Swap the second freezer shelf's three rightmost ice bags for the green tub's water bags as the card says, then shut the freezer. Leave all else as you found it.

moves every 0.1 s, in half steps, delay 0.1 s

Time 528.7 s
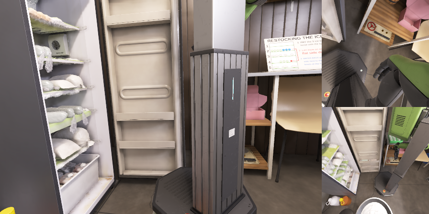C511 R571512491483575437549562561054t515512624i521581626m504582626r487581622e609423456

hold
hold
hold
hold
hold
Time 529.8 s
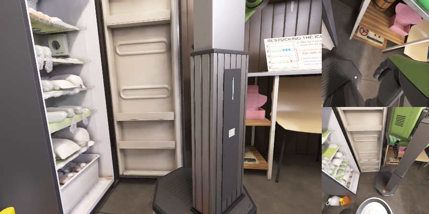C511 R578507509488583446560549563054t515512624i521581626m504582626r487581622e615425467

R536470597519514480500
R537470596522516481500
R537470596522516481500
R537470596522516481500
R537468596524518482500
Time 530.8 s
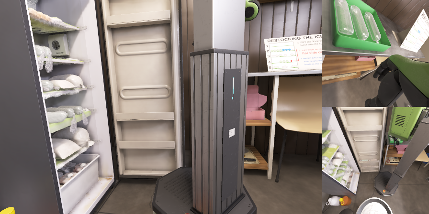C511 R595493558503599485587505548054t515512624i521581626m504582626r487581622e626425505

R536466594530524488500
R536468594531526490500
R537470596533528493500
R536472594534528495500
R537474596535528497500
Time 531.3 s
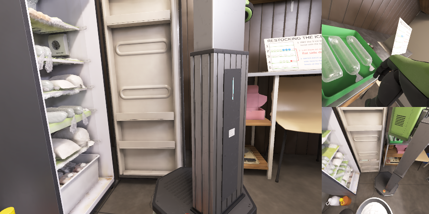C511 R604485583510599511596488525054t515512624i521581626m504582626r487581622e625422520

R537478596535528501500
R537480596536528503500
R536480594538528506500
R536480594539528508500
R533484584535526510500
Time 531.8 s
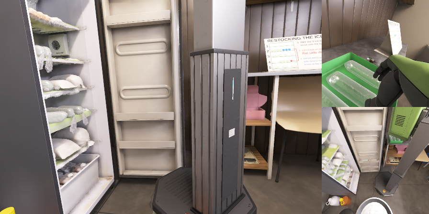C511 R613480609512591539599489495054t515512624i521581626m504582626r487581622e621420532

R528486571531522510500
R517490543519512505500
R506494515508504502500
hold
hold
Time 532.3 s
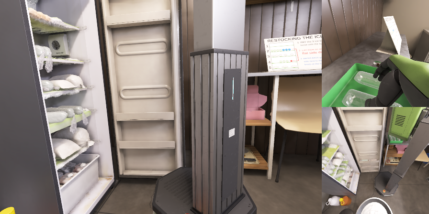C511 R617478620512585551599496484054t515512624i521581626m504582626r487581622e619419537

hold
hold
R503528501487502501500t500498500i500502500m500502500r500503500
R504556500476504502500
R503564501472504504500i500502500
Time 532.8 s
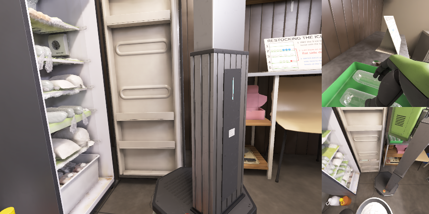C511 R618484620512589543598495483057t515511624i521582626m504583625r487583622e615422538

R503554501476502502500
R503546501481500504500
R502542499486500503500
R500538500487500505500
R498536501490500506500
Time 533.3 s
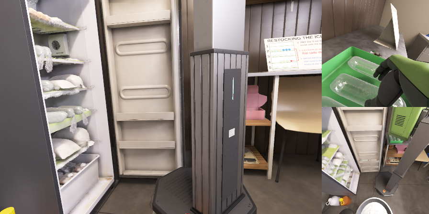C511 R618497619509596526598495483058t515510624i521583625m504583625r487584622e605425543

R499532503491500505500
R500528500493500504500
R501526502493500504500
R502524499493500504500
R500516500
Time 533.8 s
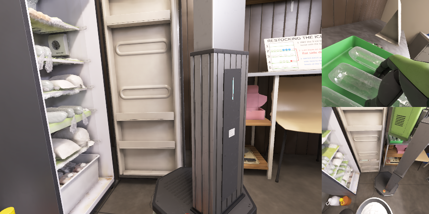C511 R618504619506598520599498483058t515510624i521583625m504583625r487584622e598426547

hold
hold
Rt500505501i500496500m500496500r500496500
Rt500506500i500495500m500495500r500495500
Rm500495500r500495500
Rt500504500i500495500m500495500r500495500
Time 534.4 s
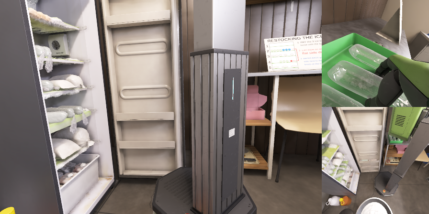C511 R618505619505598520599498483049t515515624i521579626m504580625r487580622e598426548

Rt500504500i500495500m500495500r500495500
Ri500495500m500495500r500495500
Rt500504500i500495500m500495500r500495500
Rt500504500i500494500m500495500r500495500
Rt500504500i500494500m500495500r500495500
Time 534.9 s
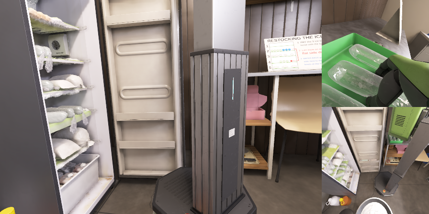C511 R618505619505598520599498483039t515518625i521572626m504572625r487573622e598426548

R500500500t500505500i500494500m500495500r500494500
Rt500505500i500493500m500495500r500494500
Rt500506500i500493500m500495500r500494500
Rt500507500i500492500m500494500r500494500
Rt500503499i500491499m500494499r500493499
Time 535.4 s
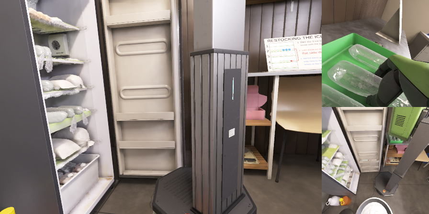C511 R618505619505598520599498483032t515520625i521566626m504566626r487567622e598426548

Ri500491499m500494499r500493499
Ri500495499m500494500r500493499
Rm500495500r501494500
Rt500503500m500495500r501494500
Rm500494500r501493499
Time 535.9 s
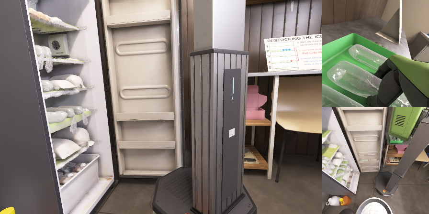C511 R618505619505598520599498483027t515518624i521562626m504559626r487560622e598426548

Rm500494500r500493499
Rm500493499r500493499
Rm500493499r500493499
R497502502m500493499r500493499
Rt500511499i500495499m501497499r500496499
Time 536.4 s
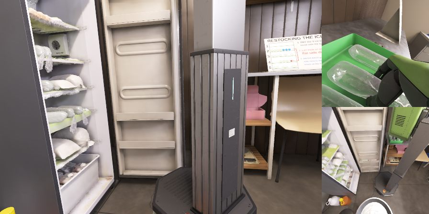C511 R619504619505598520599498483026t515516625i521561626m503554626r487554623e598425548

Rt501520497i499490497m501495497r501496499
Rt501528494i499486495m501493496
Rt501527493i499486495m501492496r501495498
R500502500t501523493m501492496
Rt501520494i499489496m501492497
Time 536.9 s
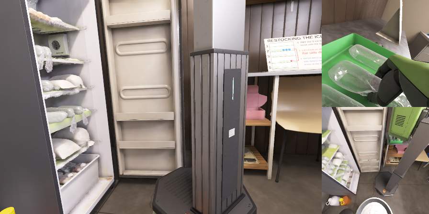C511 R618505619505598520599498483007t516530623i521554624m504551625r487552623e597426548

Rr501495498
Ri499489496r501496498
Rt501517495m500493498
Ri500489496m500493497
Rt501518494i500489496m500493497
Ri500489496m500492497
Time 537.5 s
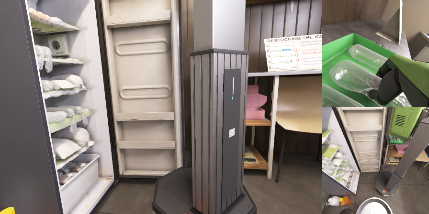C511 R618505619505598520599498483002t516532623i520551624m505548625r487550622e598425548

hold
Rt501519494i499489496
Ri499489496
hold
Rt501519494i500488495
hold
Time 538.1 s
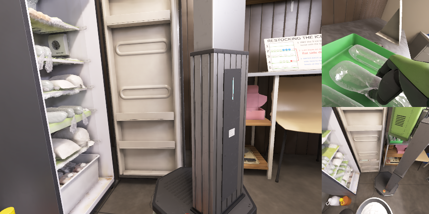C511 R618504619505598520599498483001t516533623i521550625m504547626r487550621e598425548

hold
Rt501520494
R497504499
R496500497i498488495
R498482497507500496500t501520493
R499458498515500494500
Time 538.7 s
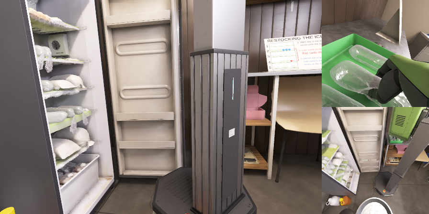C511 R618503619506597522599498483001t517533624i520550625m504547626r487550622e599426546

R501442497520500491500t500515495i500490496m501495497r500498499
R501434497521500493500t500516495i500489496
R496434493521500493500t500519493i500488495m500495497
R495434491524500494500t500521493i500487495r501497499
R494432485528500496500
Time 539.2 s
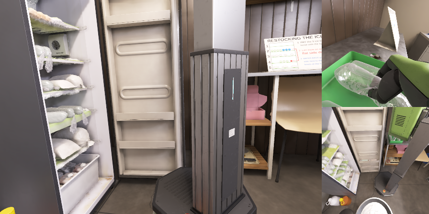C511 R618486618512590542598495482000t517533624i522549625m503545625r487550622e613423538

R496428480530498497500
R495424475530498497500t500522492m502495497
R493424472530498497500i496489495
R493426474527500499500
R492434477524500498500
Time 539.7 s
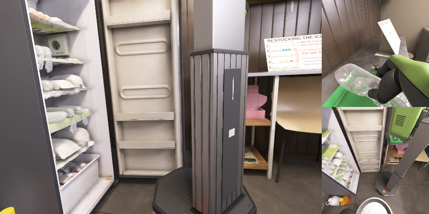C511 R617468613514577563598497483000t516533624i520548625m505545624r488550622e629412534

R495458487515500498500
R497484495
hold
hold
Ri501486494
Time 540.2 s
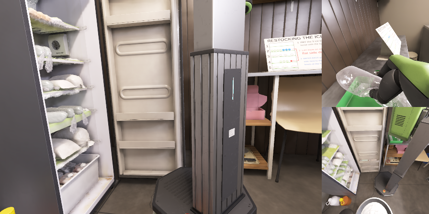C511 R617462612514572568598497483000t514534623i518550625m505547625r488550622e632408534

hold
hold
hold
hold
hold
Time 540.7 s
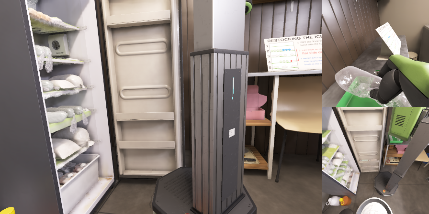C511 R617462612514572568598497482000t513534623i518549625m505547626r488551622e632408534

hold
hold
hold
hold
hold
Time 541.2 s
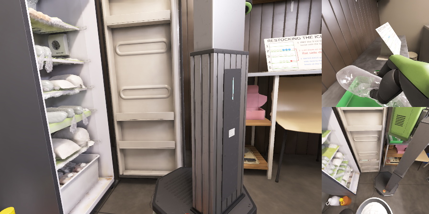C511 R617462612514572567598497482000t513534623i518549625m505547626r488550622e632408534

hold
hold
hold
hold
hold
hold
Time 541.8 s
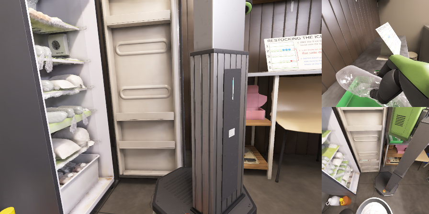C511 R617462612514572567598497482000t513534623i518549625m505547626r488551622e632408534

R492492482485490490500
R487484464472478479500
R484480451464472472500
R485482449458470471500
R483484450457470471500
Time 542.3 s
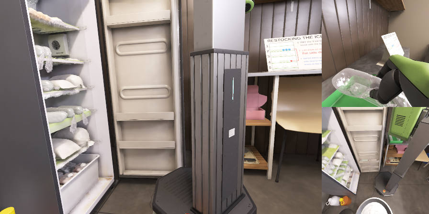C511 R615460603518584552597477503000t513533624i518549625m505547625r488550622e635404533

R483486450458468473500
R482488448458468473500
R481490446457468476500
R480494443456468479500
R479498441454466480500
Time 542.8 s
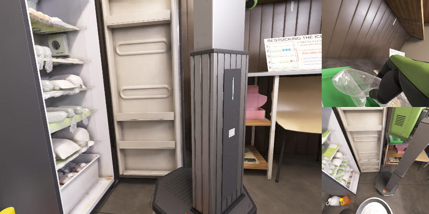C511 R611458588528593524583464542000t514533624i518549625m505546625r488550622e638401531

R478506439454466482500
R477514437454466487500
R474524432451466491500
R473530428450466493500
R471536423451466498500
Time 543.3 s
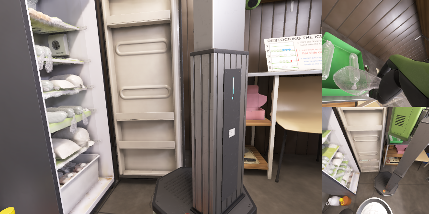C511 R606462570537593495561480577000t515533624i518549625m505546625r488550622e639404524

R470542418451466502500
R467548413452468504500
R466550411451468507500
R466552411455468509500
R466552411456470511500
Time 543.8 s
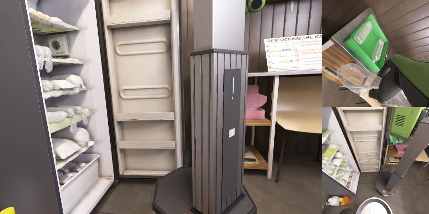C511 R599474548540586468535518592000t516533624i518549625m505546625r488550622e637413507

R466554409458470512500
R466554409459470513500
R465552408462470514500
R465552408463472516500
R465552408466472517500
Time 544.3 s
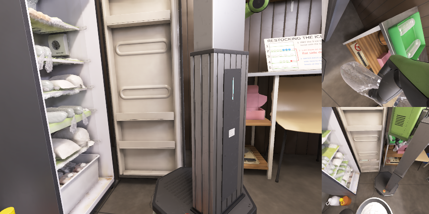C511 R591489521543575449504555583000t516533624i518550625m505546625r488550622e629421485

R465552408468472516500
R465550408469472518500
R465550408471470518500
R465548408471470518500
R465548408474470519500
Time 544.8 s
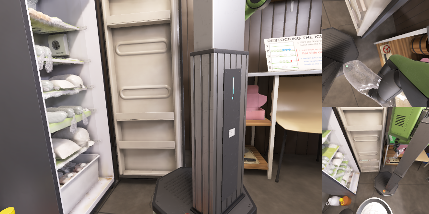C511 R584501500547567442477573565000t516534624i518550625m505546625r488550622e616424464

R467544416477472517500
R472536429481476515500
R483520457490486510500
R493506483
hold
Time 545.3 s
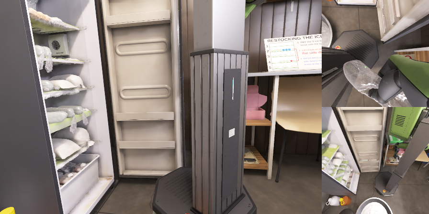C511 R579508485550564441460577550000t516534624i518550625m505546625r488551622e608423455

hold
hold
hold
hold
R498496501
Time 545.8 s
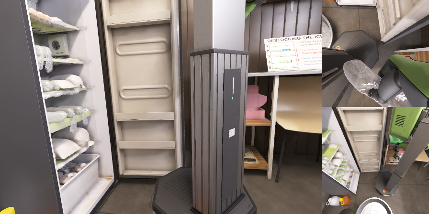C511 R579508485549564441460577550000t516534624i518550625m505546625r488551622e608423454

hold
hold
hold
hold
hold
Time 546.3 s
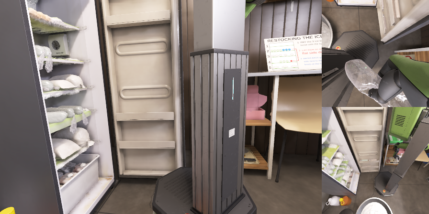C511 R579508485549564441460577550000t516534624i518550625m505546625r488551622e607423454

hold
B500500502
B500500507
B501500513
B501500519
B501500524
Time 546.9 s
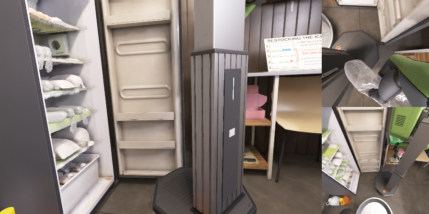C511 R578508486551564443458577549000t516534624i518550625m505546625r488551622e607423457

B501500529
B501500534
B501500540
B501500545
B502500549
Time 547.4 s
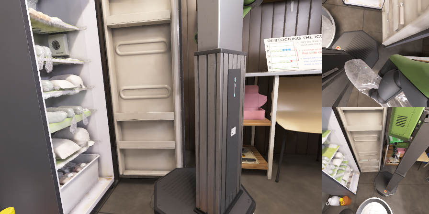C511 R573508491559564451451577542000t516534624i518550625m505546625r488551622e607423465

B502500553
B502500558
B502500563
B503500566
B503500570
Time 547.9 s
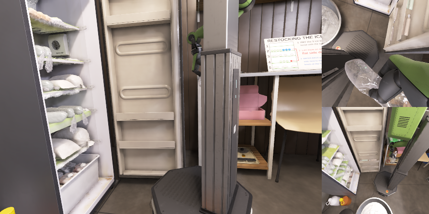C511 R566508496567564463444577532000t516534624i518550625m505547625r488551622e604423478

R498498502 B503500574
B503500577
B503500579
B503500581
R500498500500498500500 B503500585
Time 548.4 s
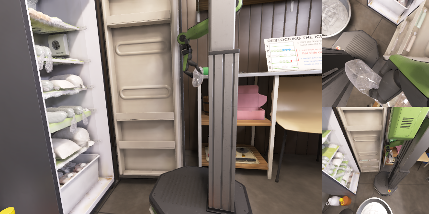C511 R553508501575564483438577515000t516534624i518550625m505546625r488551622e595423494

B503500586
B503500588
B503500589
B503500591
B504500592
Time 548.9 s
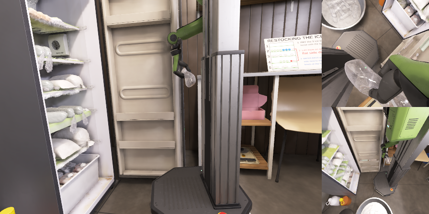C511 R539508502576564508436577494000t516534624i518550625m505547625r487551622e581423508

B504500591
B503500591
B503500591
B503500591
B504500589
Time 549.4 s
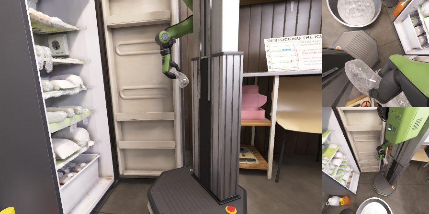C511 R523508497569564535442577472000t516534624i518550625m505547625r487551622e562423517

B504500588
B504500587
B503500584
B503500581
B503500579
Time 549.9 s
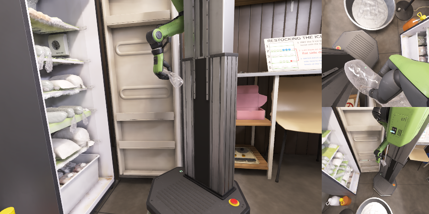C511 R513508490557564552452577458000t515534624i518550625m505547625r487551622e543423520

B503500577
B503500573
B503500570
B502500566
B502500562
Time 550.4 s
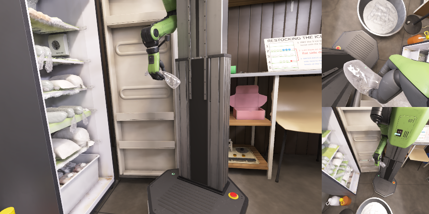C511 R505508481541564565465577447000t516534624i518550625m505546625r487551622e526423517

B502500557
B502500552
B502500548
B502500544
B502500539
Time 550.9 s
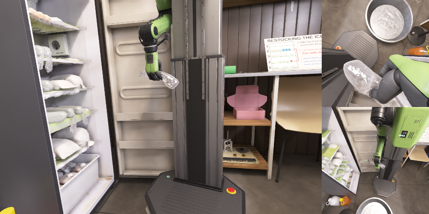C511 R501508473529564571475577441000t514534624i518550625m505547625r487551622e515423513

B501500533
R500498500500502500500 B501500528
B501500523
B501500517
R500500500 B501500512
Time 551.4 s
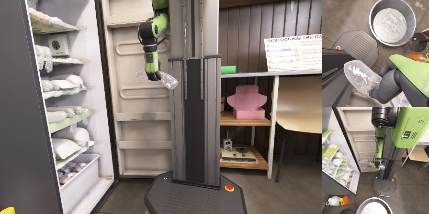C511 R500508469522564574481577439000t515534624i518550625m505546625r487551622e510423510

hold
hold
hold
B500500500
hold
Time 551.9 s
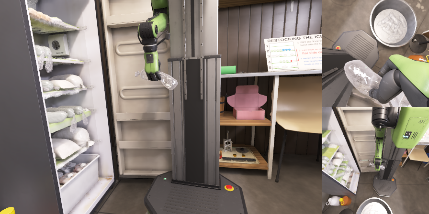C511 R500508469521564574481577439000t515534624i518550625m505546625r487551622e509423510

hold
hold
hold
R481490506502484500500
R461480515504466500500
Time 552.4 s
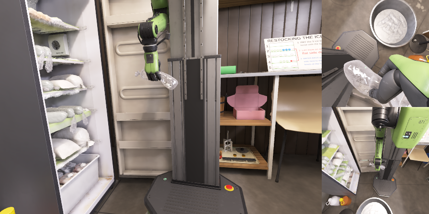C511 R498508469518564575483577439000t515534624i518550625m505546625r487551622e508423510

R446474518504456498500
R444472519506452499500
R442472521508450497500
R442472521510450497500
R442470521512450497500
